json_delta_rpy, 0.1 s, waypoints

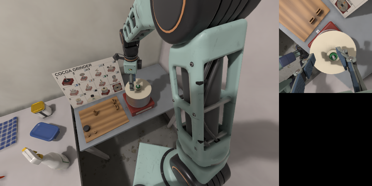R 421 262 262, 0 0 -100, 100 9 1, 65. Base. Camera -8 147 768, 58 10 -81, 17 -99 0

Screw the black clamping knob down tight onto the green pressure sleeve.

{"arm": {"position": {"x": -45.6, "y": 51.5, "z": 24.3}}, "base": {"forward": -0.1, "left": 0.0, "turn_left": 0.0}}
